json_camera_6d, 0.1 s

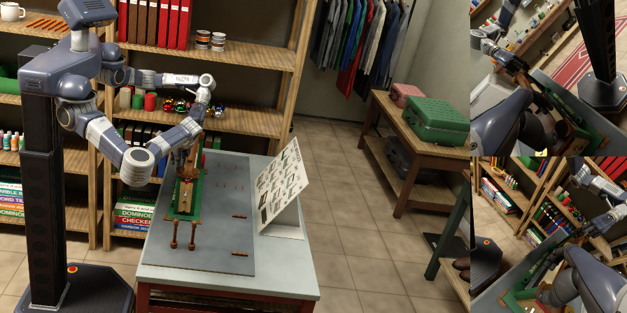R -228 33 1784, -14 88 46, -25 -48 84, 46, tips 16 14 125, 24 74 125, 7 75 125, -10 40 66, -21 39 59. L -197 -105 2054, -14 87 46, 27 -42 87, 40, tips 13 -19 124, 24 -74 126, 6 -74 125, -10 -40 66, -21 -39 59. Base. Camera 1114, 14 -88 -46
{"right": {"position": [-0.228, 0.033, 1.784], "rotation": [-0.958, -0.002, -0.287, -0.252, -0.477, 0.842], "gripper": 0.046, "thumb": [0.016, 0.014, 0.125], "index": [0.024, 0.074, 0.125], "middle": [0.007, 0.075, 0.125], "ring": [-0.010, 0.040, 0.066], "little": [-0.021, 0.039, 0.059]}, "left": {"position": [-0.197, -0.105, 2.054], "rotation": [-0.953, -0.248, 0.173, 0.266, -0.417, 0.869], "gripper": 0.040, "thumb": [0.013, -0.019, 0.124], "index": [0.024, -0.074, 0.126], "middle": [0.006, -0.074, 0.125], "ring": [-0.010, -0.040, 0.066], "little": [-0.021, -0.039, 0.059]}, "base": [0.000, 0.000, 0.000]}

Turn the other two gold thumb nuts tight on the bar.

{"right": {"position": [-0.228, 0.025, 1.798], "rotation": [-0.958, -0.001, -0.288, -0.253, -0.479, 0.840], "gripper": 0.027, "thumb": [0.015, 0.022, 0.124], "index": [0.024, 0.074, 0.125], "middle": [0.006, 0.074, 0.125], "ring": [-0.010, 0.040, 0.066], "little": [-0.021, 0.039, 0.059]}, "left": {"position": [-0.206, -0.101, 2.043], "rotation": [-0.954, -0.246, 0.173, 0.266, -0.417, 0.869], "gripper": 0.037, "thumb": [0.013, -0.022, 0.124], "index": [0.024, -0.074, 0.126], "middle": [0.006, -0.074, 0.125], "ring": [-0.010, -0.040, 0.066], "little": [-0.021, -0.039, 0.059]}, "base": [0.000, 0.000, 0.000]}
